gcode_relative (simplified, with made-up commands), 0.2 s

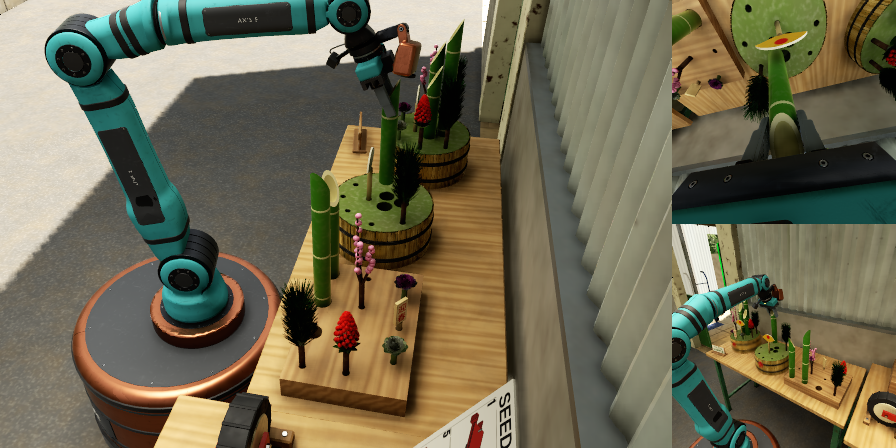R 570 15 381, 42 -6 -90, 14 99 0, 35. Camera 525 -1152 971, -5 79 -62, 100 6 0

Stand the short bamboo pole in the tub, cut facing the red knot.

G91 G1 X-0.1 Y-0.2 Z-17.5 A0.0 B0.0 C0.0 S28.6
